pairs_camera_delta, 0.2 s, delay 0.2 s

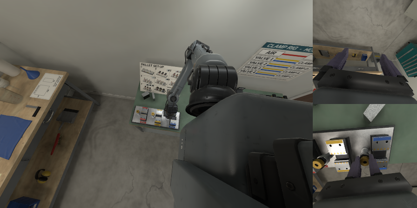R 104 104 897, 0 36 93, 100 4 -2, 26. L -247 662 486, -39 47 79, -3 85 -52, 94. Base. Head -80 69. Camera 997, 0 -36 -93

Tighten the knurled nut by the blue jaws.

R: position x=-1 y=+2 z=+0 rotation rx=-0.1 ry=+19.9 rz=+51.0 grip=-26 | L: position x=+0 y=+0 z=+0 | base forward=+0 left=+0 turn_left=+0.0
